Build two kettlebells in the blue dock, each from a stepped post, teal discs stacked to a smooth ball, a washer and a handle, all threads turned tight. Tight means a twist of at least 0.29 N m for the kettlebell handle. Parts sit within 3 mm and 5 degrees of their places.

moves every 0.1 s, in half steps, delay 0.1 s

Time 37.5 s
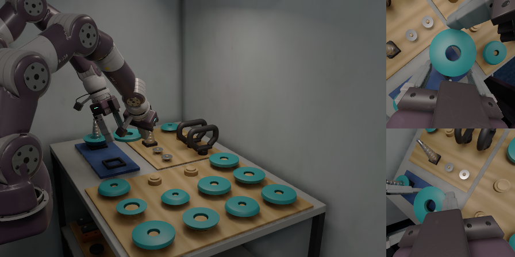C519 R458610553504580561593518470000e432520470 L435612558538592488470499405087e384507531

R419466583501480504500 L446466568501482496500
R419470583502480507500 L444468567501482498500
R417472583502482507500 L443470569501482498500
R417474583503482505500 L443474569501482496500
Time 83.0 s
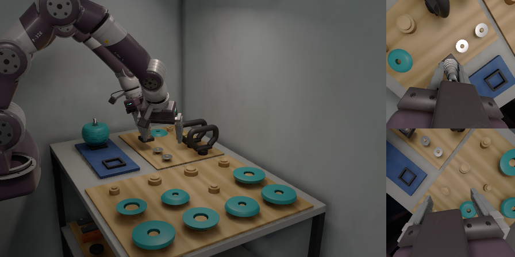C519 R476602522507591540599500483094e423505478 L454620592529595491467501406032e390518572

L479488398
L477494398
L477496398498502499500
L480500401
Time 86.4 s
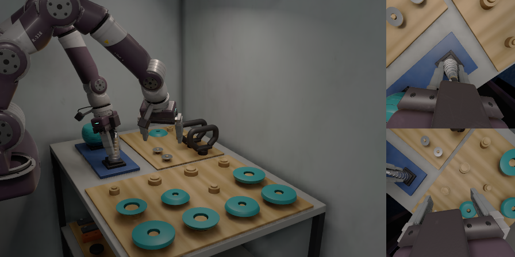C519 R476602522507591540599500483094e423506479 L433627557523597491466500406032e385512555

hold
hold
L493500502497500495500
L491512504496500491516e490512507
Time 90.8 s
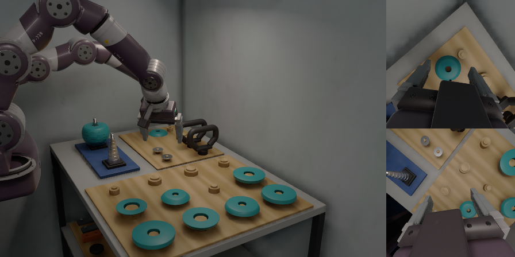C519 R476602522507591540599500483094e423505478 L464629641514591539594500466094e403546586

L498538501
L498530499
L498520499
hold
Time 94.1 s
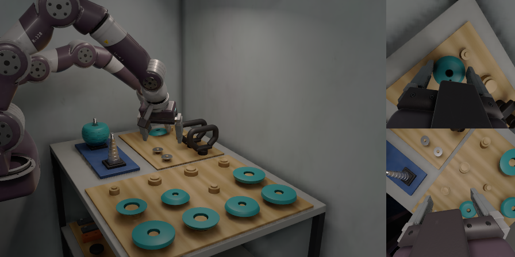C519 R476602521507591540599500483094e423506479 L464637642524591535594489466081e402549588

L511502491493500479500
L517504484493500479500
L519504483491500481500
L522504479491498481500
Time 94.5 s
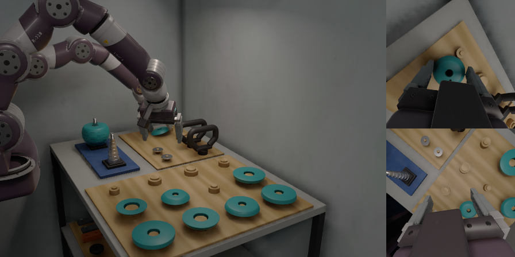C519 R476602522507591540599500483094e423506479 L467635640535588531591475467080e400545589

L525504478492498483500
L528506475
L530508473
L532510474
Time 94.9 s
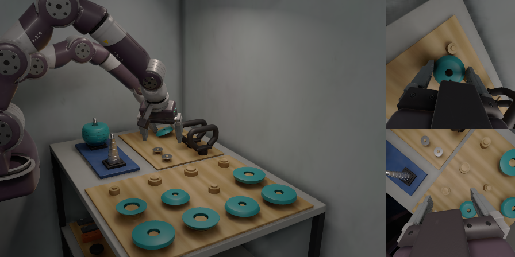C519 R476602522507591540599500483094e423506479 L473634636541586529589468469080e401545587

L532510474497502495500
L528508475
L522510479499500498500
L517510484499500502500
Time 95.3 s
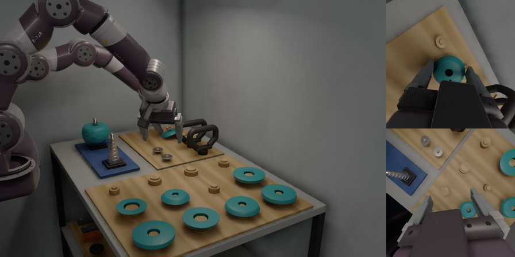C519 R476602522507591540599500483094e423506479 L478634632542586529589468468079e404548585

L509510490500500506500
L504510495500500506500
L501510496501500504515
hold
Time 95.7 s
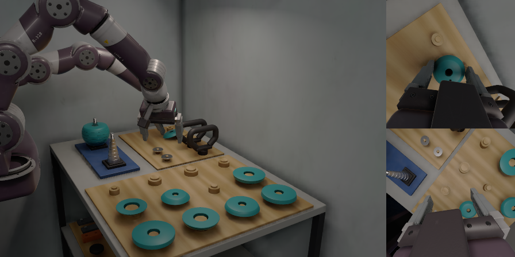C519 R476602521507591540599500483094e423506479 L479635631536588531591474468089e406550583

hold
L498504499499500498500
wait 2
L498502499
L494486500
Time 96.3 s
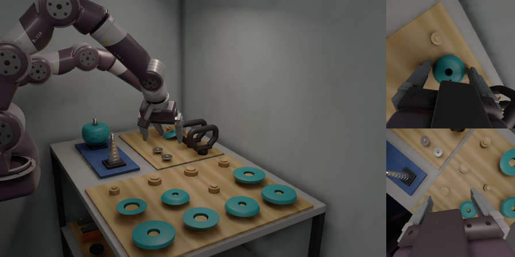C519 R476602521507591540599500483094e423505479 L479635631536588531591474468093e406550583

L489466501500500500500
L487452503502500509500
L489452501505500518500
L494468500508500523500
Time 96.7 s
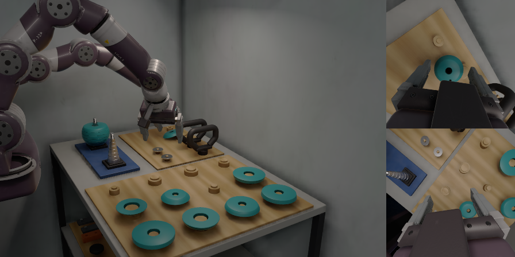C519 R476602522507591540599500483094e423505478 L477628631532589532592478468094e405546582

L498484499509500521500
L500496500505500512500
hold
hold
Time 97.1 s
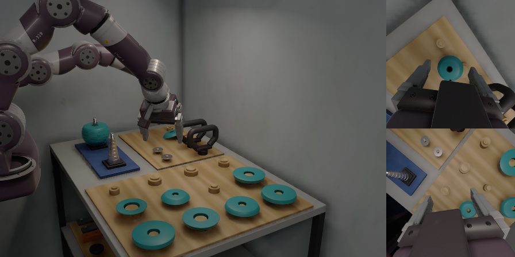C519 R476602522507591540599500483094e423505478 L478625632522591536594491467094e407549581

hold
hold
hold
L499500498500508500500
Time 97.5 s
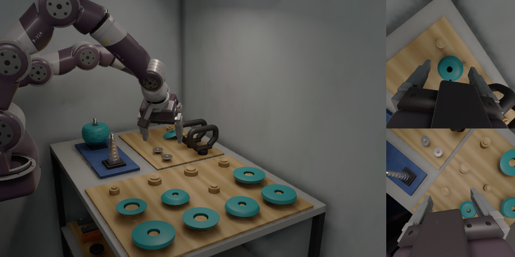C519 R476602522507591540599500483094e423505478 L477625631522591536594491467094e407549581

L497498497501516498500
L496498499501524496500
L498498499501530496500
L498498499501534496500
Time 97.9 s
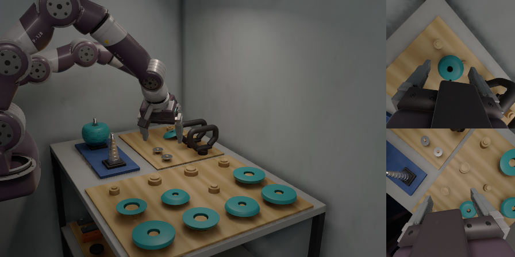C519 R476602522507591540599500483094e423505478 L478625631529590532587490451094e405545582

L498498499502534494500
L499498498502534494500
L497498497504534495500
L496498499503536497500
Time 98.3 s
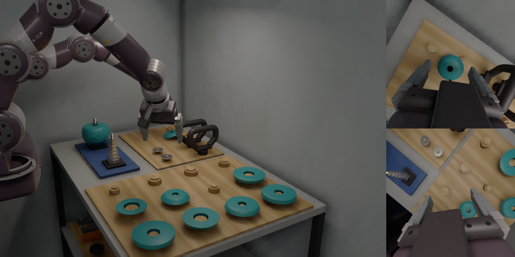C519 R476602522507591540599500483094e423505478 L477626631540588525571488430094e402542584

L499500498501536496500
L499498498502534494500
L497498497502534494500
L497498497501536496500
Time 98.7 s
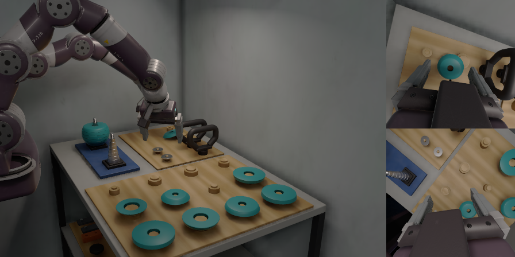C519 R476602522507591540599500483094e423505478 L477626630547587516552487416094e400542587

L497498497501536496500
L497500497502536494500
L497498497502534494500
L495498496501528496500
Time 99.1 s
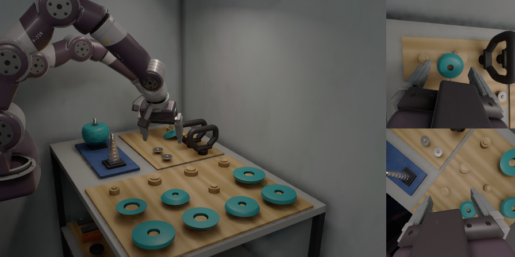C519 R476602522507591540599500483094e423505478 L477626630552585503528487405094e398544591

L495498496501518498500
L497500497501510498500
hold
hold
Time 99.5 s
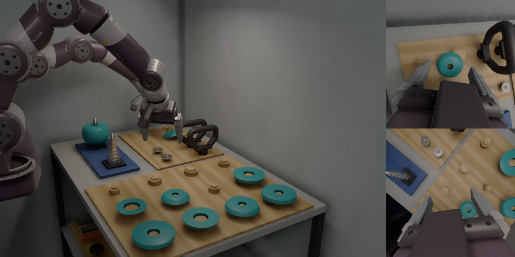C519 R476602522507591540599500483094e423505478 L477626630554584497516487402094e397545593

hold
hold
L503514497
L510530494501500502500
L512536493
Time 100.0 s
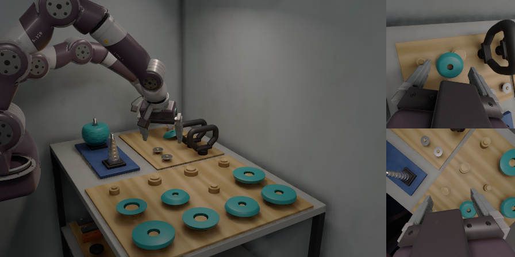C519 R476602522507591540599500483094e423505478 L478629629553585497516487402094e399549593

L512536493
L510530494
L507522498
L502510499
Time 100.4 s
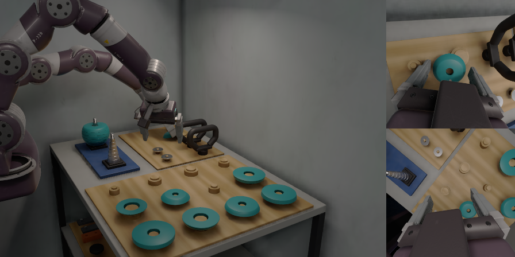C519 R476602522507591540599500483094e423505478 L480636628552585497516487402094e401555593

hold
hold
L498500499498500499476
hold
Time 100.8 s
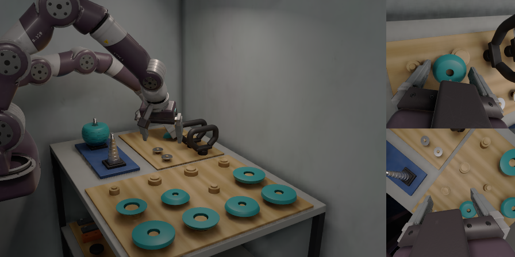C519 R476602522507591540599500483094e423505479 L481637628553585498516487402081e401555593

hold
hold
L498496499
L498482499
L498466499
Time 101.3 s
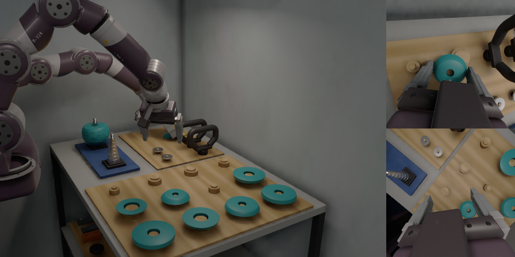C519 R476602522507591540599500483094e423505478 L481637628553585498516487402081e401555593

L498452499
L495448496502500501500
L482454489504500507500
L466468480504500516500
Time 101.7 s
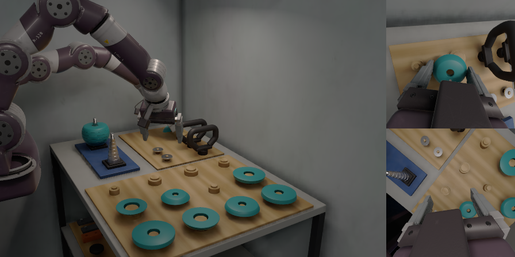C519 R476602522507591540599500483094e422505478 L480629628553585498516488402082e400549592

L458478473504500522500
L454482472504500524500
L452486472506500524500
L452486472506500524500
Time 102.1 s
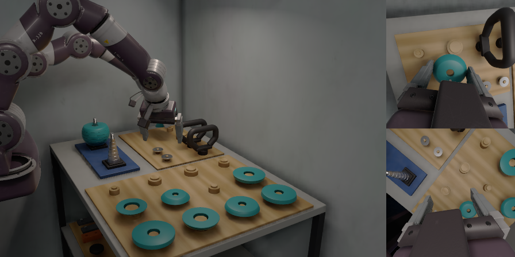C519 R476602522507591540599500483094e423505478 L472624624540592501518493402082e398540588

L458488473504500522500
L462488479503500518500
L466484482501502511500
L465478484
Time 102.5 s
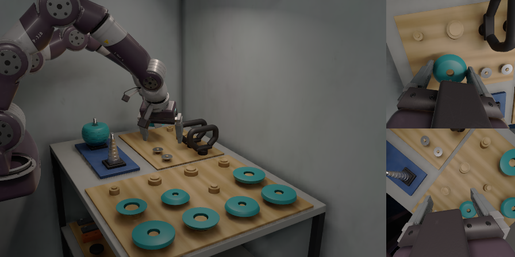C519 R476602522507591540599500483094e423505478 L463622619526597505519500402082e397533583

L450466480499500502500
L431456472
L418452466
L412454465e443430474
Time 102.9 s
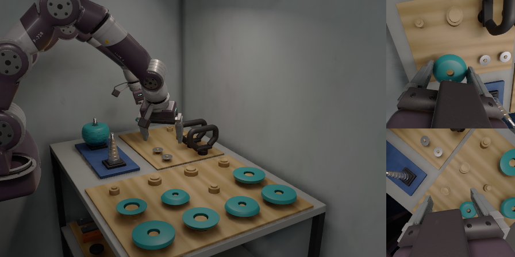C519 R476602522506591540599500483094e423505478 L451615614524597505518500402082e387518578

Re506500502 L408458464499500502500e443432474
L408464464
L406470463
L405474463
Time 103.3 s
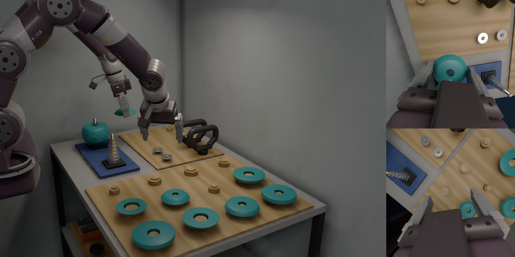C519 R476602522506591540599500483094e423505479 L434607607525597505518500402082e376507573

L408482464
L414492465
L435500473
L457506484
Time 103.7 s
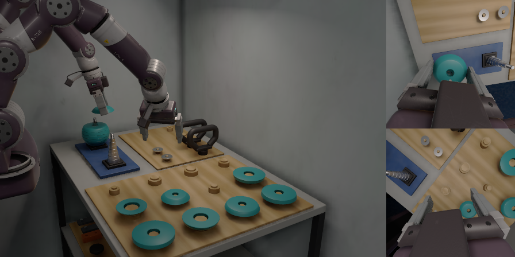C519 R476602522507591540599500483094e423505479 L413604599524597505518500402082e361498565

L477504492
hold
hold
hold
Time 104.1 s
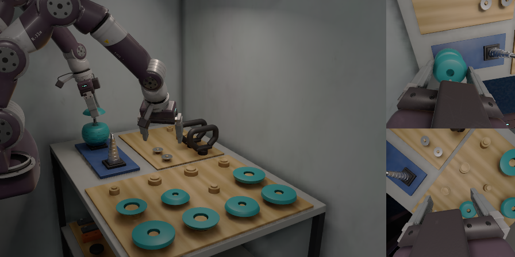C519 R476602522507591540599500483094e423505479 L409605598524597504518500402082e360498565

hold
L496512499
L494528500
L494538500
L496542501
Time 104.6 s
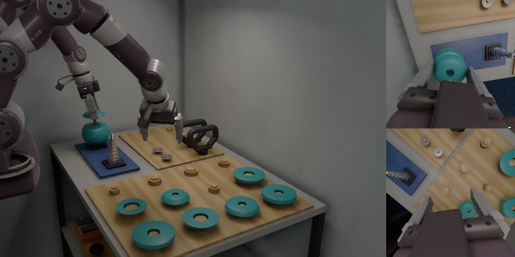C519 R476602522507591540599500483094e423505479 L409609598524597504518500402082e362499566

L496534499
L497522497
L497512497
hold
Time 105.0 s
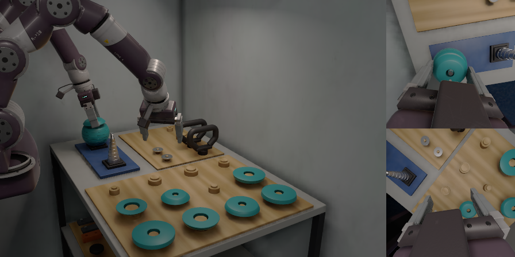C519 R476602522507591540599500483094e423505479 L409615598525597504518500402082e365502570

L497512497499500504500
hold
L496510499499500502500
L498492501500500500500
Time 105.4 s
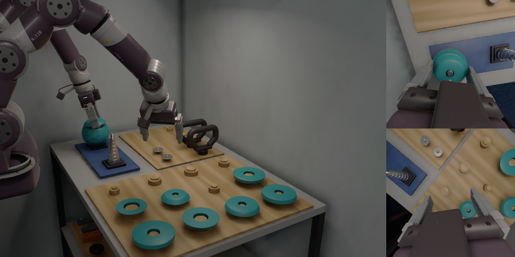C519 R476603522507591540599500483094e423505479 L409616598524597505518501402082e366503570

hold
hold
hold
hold
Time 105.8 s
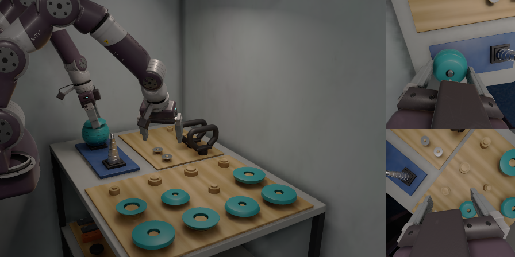C519 R476602522507591540599500483094e423505479 L409616598524597505518500402082e366503570

L498496499
hold
hold
hold
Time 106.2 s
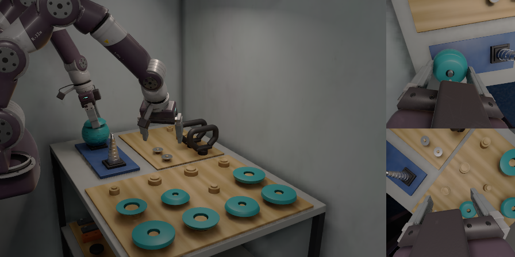C519 R476602522507591540599500483094e423505479 L409616598524597505518500402082e366503570

L498498499500500500512
hold
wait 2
L499498498
L499482498
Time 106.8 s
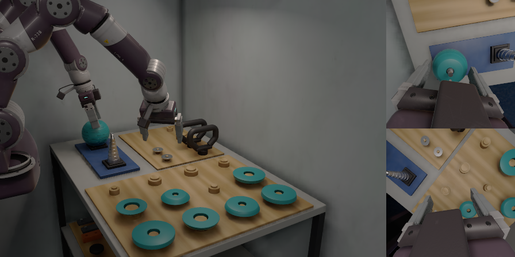C519 R476602522507591540599500483094e423505479 L409616598524597505518500402094e366502570

L504464495500500500494
L539464488499500502500
L578474481499500502482
L600498478
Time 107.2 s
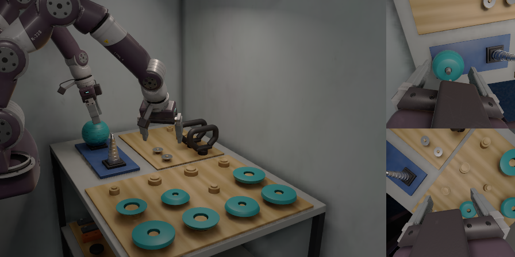C519 R476602522507591540599500483094e423505479 L415609597523597505518500402094e367501567

L604520477498500501470
L602534477
L600540476500502500471
L598544476
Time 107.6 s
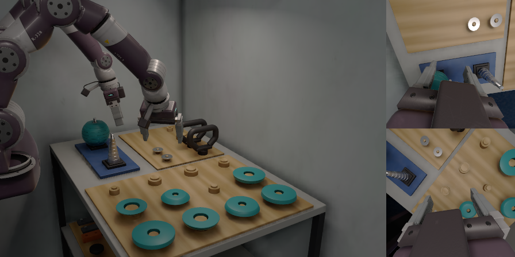C519 R476602522507591540599500483094e423505479 L437614592521598504519500402053e384510568

L598546478
L596550477499500498500
L593550479498500499500
L575542484
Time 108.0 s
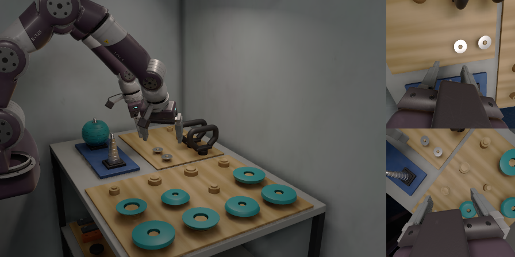C519 R476602522507591540599500483094e423505479 L458625587520598504518500402054e399525567

L553530488
L527514493
L507504496
hold
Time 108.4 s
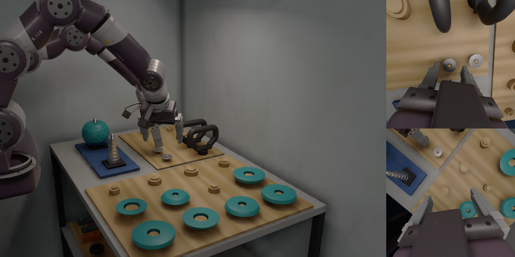C519 R476602522507591540599500483094e423505479 L468630585519598504518500402054e404531566

hold
hold
L499512504
L501526504
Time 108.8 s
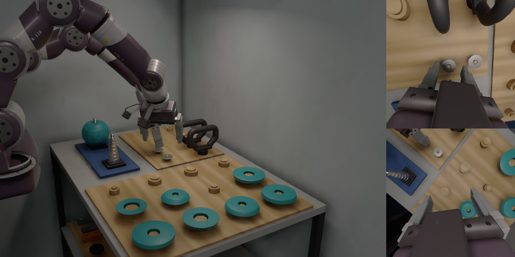C519 R476602522507591540599500483094e423505479 L468630585520598504518500402054e404531566

L499530502
L499526502
L498514501
L498504499
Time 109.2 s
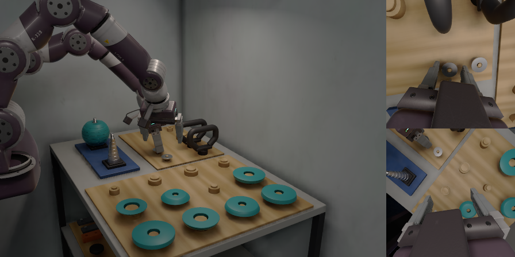C519 R476602522507591540599500483094e423505479 L469636586520598503518500402054e406535567

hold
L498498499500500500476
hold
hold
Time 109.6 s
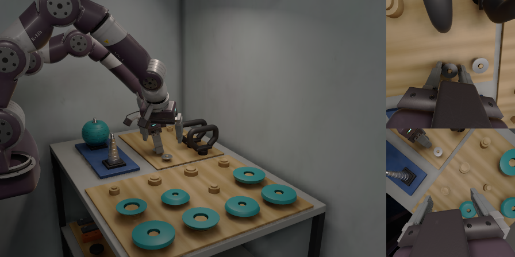C519 R476602522507591540599500483094e423505479 L469637586520598504518500402038e406536567

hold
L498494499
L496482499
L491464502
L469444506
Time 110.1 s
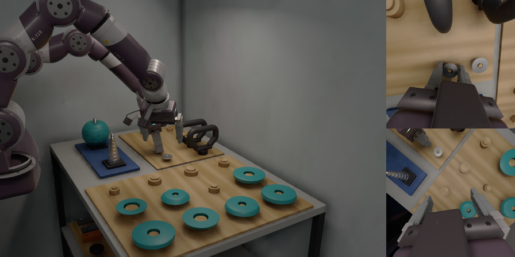C519 R476602522507591540599500483094e423505479 L469636586520598504518500402038e406535567

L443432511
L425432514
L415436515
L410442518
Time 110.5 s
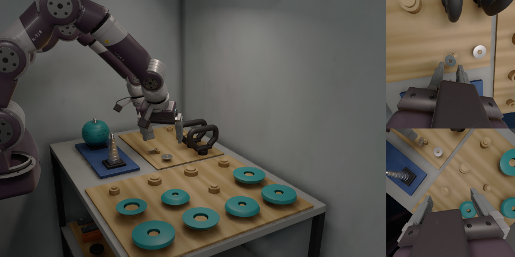C519 R476602522506591540599500483094e423505479 L459623588521598504518500402030e397522567

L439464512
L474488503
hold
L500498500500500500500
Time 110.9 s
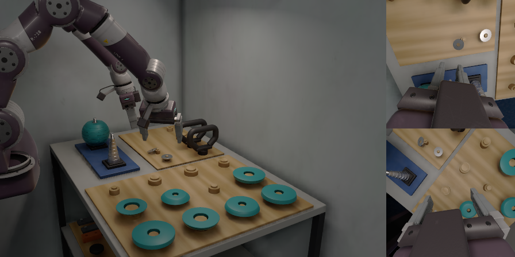C519 R476602522507591540599500483094e423505479 L446615590521598503518500402030e387512567

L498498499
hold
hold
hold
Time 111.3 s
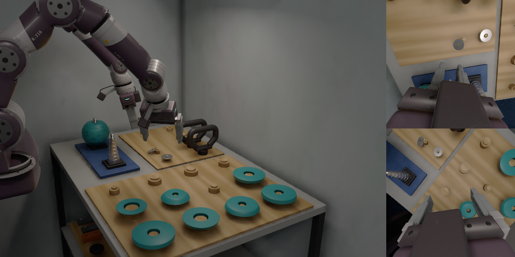C519 R476602522507591540599500483094e423505479 L446615590521598503518500402030e387512567

hold
L505500497499506496503
L509504496498512491507
L515510498498518485500
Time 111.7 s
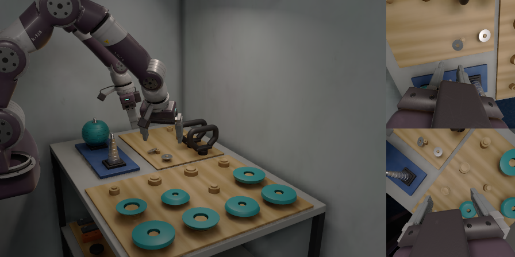C519 R476602522507591540599500483094e423505479 L447616590524597502514498401037e387513568

L521514498497524481505
L524520496495528480500
L526524497496528478505
L526530497496526478500
